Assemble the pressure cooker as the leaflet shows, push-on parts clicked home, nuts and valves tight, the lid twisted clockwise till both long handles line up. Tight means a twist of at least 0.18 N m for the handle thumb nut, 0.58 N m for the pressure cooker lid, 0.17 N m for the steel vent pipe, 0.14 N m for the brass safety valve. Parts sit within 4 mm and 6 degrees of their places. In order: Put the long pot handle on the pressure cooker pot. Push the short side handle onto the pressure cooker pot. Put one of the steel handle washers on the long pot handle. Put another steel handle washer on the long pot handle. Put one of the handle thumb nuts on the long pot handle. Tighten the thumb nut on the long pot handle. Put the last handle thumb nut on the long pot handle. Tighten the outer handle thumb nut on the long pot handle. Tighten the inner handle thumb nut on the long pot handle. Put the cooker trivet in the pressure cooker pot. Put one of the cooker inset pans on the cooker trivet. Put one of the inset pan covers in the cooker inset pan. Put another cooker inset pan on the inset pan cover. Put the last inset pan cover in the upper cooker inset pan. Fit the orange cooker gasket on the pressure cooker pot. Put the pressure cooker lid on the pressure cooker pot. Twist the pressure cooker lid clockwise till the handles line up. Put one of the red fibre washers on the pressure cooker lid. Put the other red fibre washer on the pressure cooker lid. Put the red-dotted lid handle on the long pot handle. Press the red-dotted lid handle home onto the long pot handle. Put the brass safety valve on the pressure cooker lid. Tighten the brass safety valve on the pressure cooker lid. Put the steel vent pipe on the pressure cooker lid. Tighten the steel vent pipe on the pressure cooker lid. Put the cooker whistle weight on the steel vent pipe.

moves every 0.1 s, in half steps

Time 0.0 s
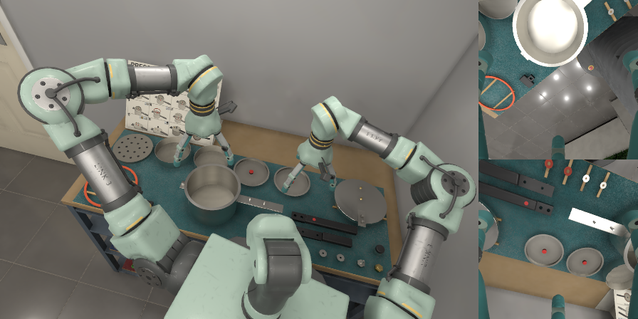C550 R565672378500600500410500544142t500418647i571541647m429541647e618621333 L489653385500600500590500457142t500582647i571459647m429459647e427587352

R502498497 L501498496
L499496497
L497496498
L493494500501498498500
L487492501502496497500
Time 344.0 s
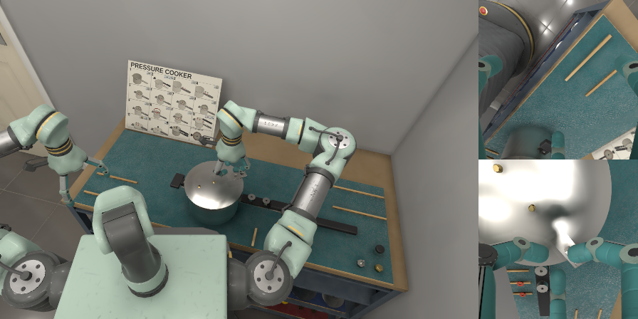C550 R511695402500600502568499573024t500480633i517510633m483510632e574636373 L396688380500600500417500556130t500573647i563464647m437463647e339644342

R588514534497472501500
R551522521498482499500
R522522507
R506514502
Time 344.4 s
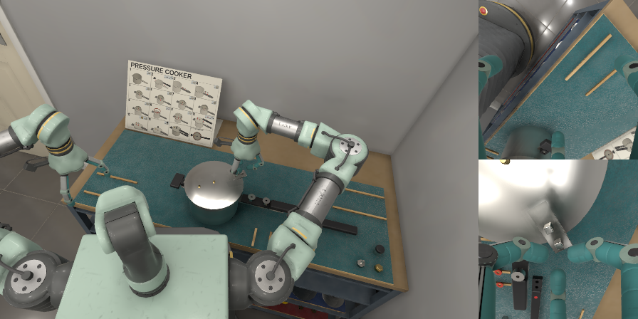C550 R521699406500600500560500580024t500480633i517510633m483510632e580637368 L397688380500600500417500556130t500573647i563464647m437463647e339644342

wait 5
R499498497
hold
hold
R499510497
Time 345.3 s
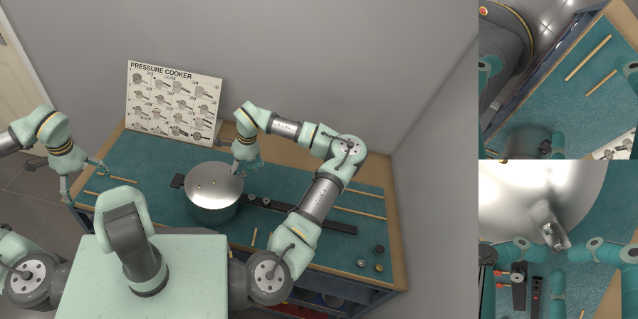C550 R521699406500600500560500580024t500480633i517510633m483510632e580638368 L397688380500600500417500556130t500573647i563464647m437463647e339644342

R499522497
R499530497500502500500
R498528499
R499524497
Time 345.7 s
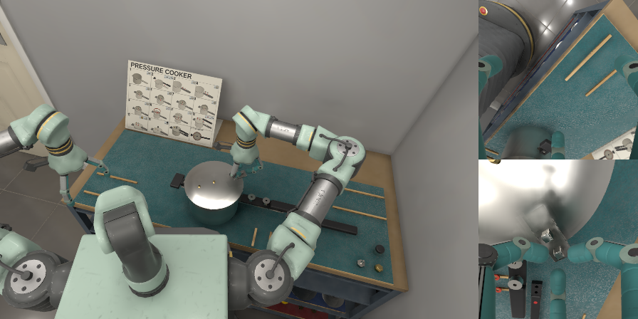C550 R520704406500600500561500579024t500480633i517510633m483510632e580640369 L397688380500600500417500556130t500573647i563464647m437463647e339644342

R501520496
R503512492500506500500
R506506487500514500500
R507500478499524502500t500499500
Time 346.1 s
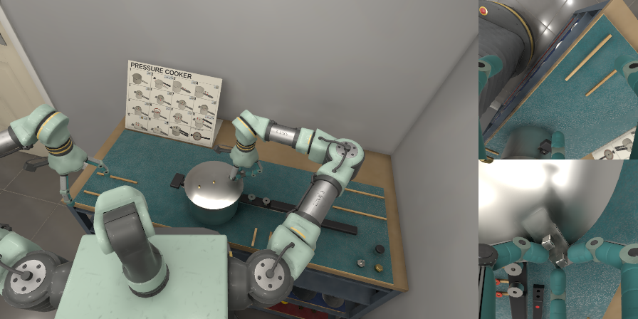C550 R521707405500600500563500577024t500480633i517510633m483510632e581642369 L397688380500600500417500556130t500573647i563464647m437463647e339644342

R510498471500532500500
R509498465500536500500
R508498464500538500500
R506498463500538500500
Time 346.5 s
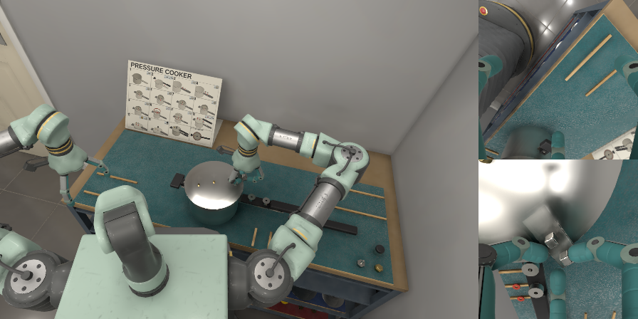C550 R522707400500600500578500563025t500480633i518510633m483510632e584644367 L397688380500600500417500556130t500573647i563464647m437463647e339644342

R503498463500536500500
R502498465500536500500
R501498467500536500500
R500498468500532500500
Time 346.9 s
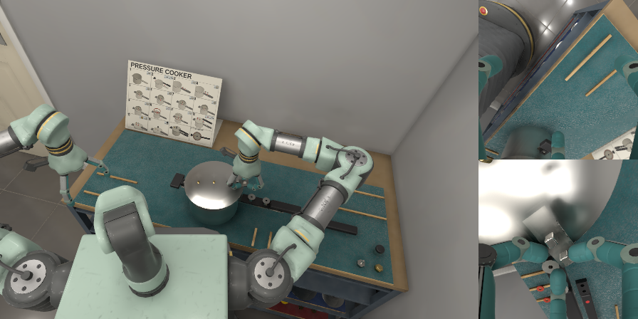C550 R522707394500600500590500543025t500480633i518510633m483510632e586645365 L397688380500600500417500556130t500573647i563464647m437463647e339644342

R498498474500524500500i498500499
R498498482499516502500
R499498487499512502500
R499498487500512500500i498499499
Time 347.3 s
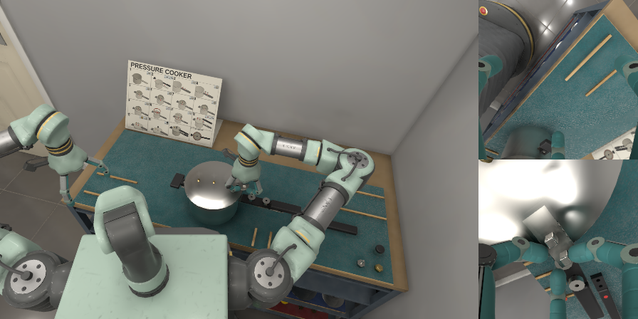C550 R522707390500600500595500532025t500480633i518510633m483510632e587646364 L397688380500600500417500556130t500573647i563464647m437463647e339644342

R499498484500514500500
R498498482500516500500
R497498483500516500500
R497498483500516500500
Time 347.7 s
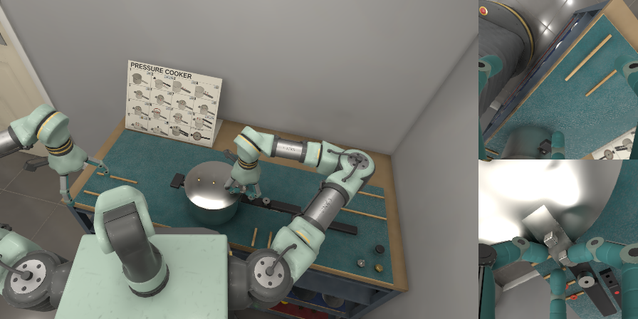C550 R521707388500600500597500523024t500480633i517510633m483510632e587647364 L397688380500600500417500556130t500573647i563464647m437463647e339644342

R495498482500516500500
R497498483500514500500
R496498488500510500500i498499498
R498498492500506500500i497499498
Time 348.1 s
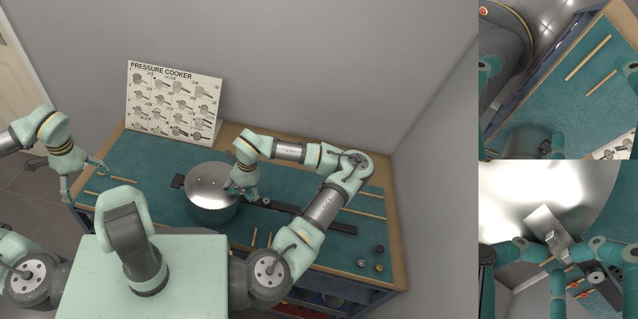C550 R521707386500600500599500514026t500480633i520511633m483510632e587647364 L397688380500600500417500556130t500573647i563464647m437463647e339644342

hold
Ri495498498
Ri494498498
hold
Ri493497497
R500498493i493497497
R498498492500502500500i493497497
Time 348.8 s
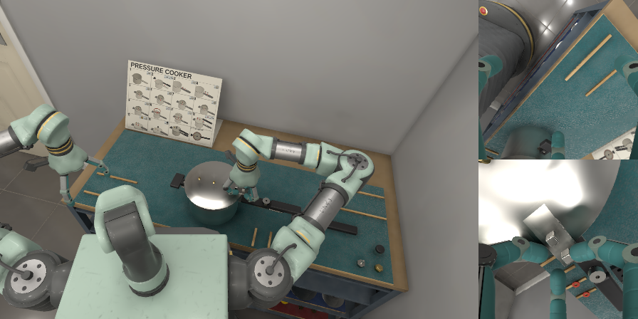C550 R520707386500600500599500513026t500480633i519511633m483510632e587648364 L397688380500600500417500556130t500573647i563464647m437463647e339644342

R498498492500504500500i493497497
R498498492500504500500i492497497
hold
hold
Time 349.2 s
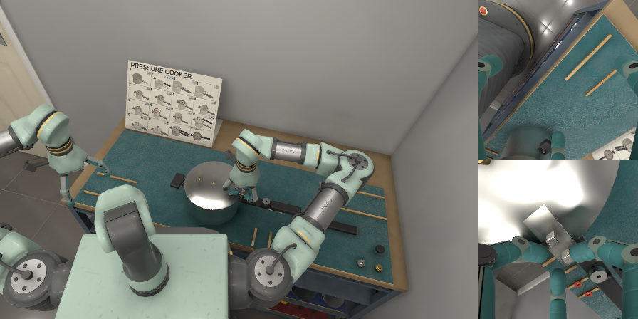C550 R520707385500600500599500510026t500480633i519511633m483510632e587648364 L397688380500600500417500556130t500573647i563464647m437463647e339644342

Ri492496496
Ri492496496
hold
Rt500496500i496498496m496503500
R501498496500498500500i497499496
R501498498500494500500t500496500i498499496m496502500
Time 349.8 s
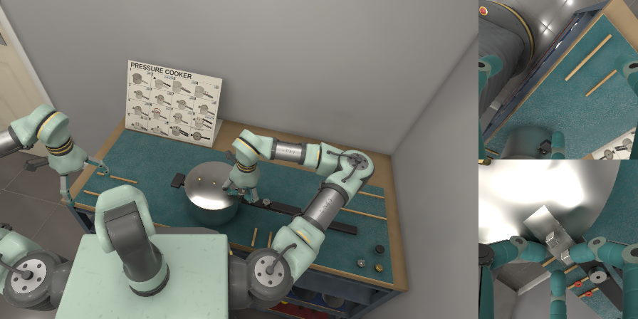C550 R520707385500600500599500510030t500477633i519511632m480512632e587648364 L397688380500600500417500556130t500573647i563464647m437463647e339644342

R503498502500490500500i498499497
R503496507500488500500
R503496507500490500500i499499499
R503494507502492501500
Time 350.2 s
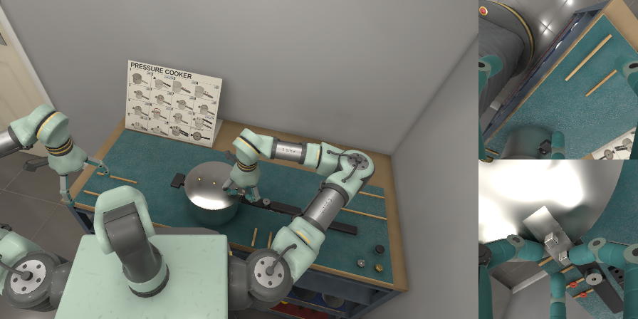C550 R521707386500600500599500516031t500475633i518511630m478512633e587647364 L397688380500600500417500556130t500573647i563464647m437463647e339644342

R502482504502494501500i503501502
R504462501500496500500i504502502
R515436489500488500500
R532426471500474500500i502501501
